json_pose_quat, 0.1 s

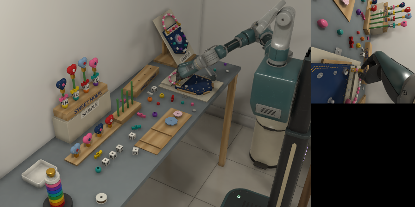R 555 -194 69, 53 -36 -76, 57 82 0, 3, tips 15 35 124, 16 60 125, 7 45 63, -10 42 56, -22 42 51. Base. Camera -147 1460 1155, 38 -73 -57, -89 -46 0
{"arm": {"position": [0.555, -0.194, 0.069], "rotation": [0.328, 0.279, 0.897, -0.101], "gripper": 0.003, "thumb": [0.015, 0.035, 0.124], "index": [0.016, 0.060, 0.125], "middle": [0.007, 0.045, 0.063], "ring": [-0.010, 0.042, 0.056], "little": [-0.022, 0.042, 0.051]}, "base": [0.000, 0.000, 0.000]}

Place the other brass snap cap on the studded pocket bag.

{"arm": {"position": [0.554, -0.194, 0.059], "gripper": 0.000, "thumb": [0.016, 0.045, 0.121], "index": [0.017, 0.050, 0.121], "ring": [-0.010, 0.042, 0.057], "little": [-0.021, 0.041, 0.052]}, "base": [0.000, 0.000, 0.001]}
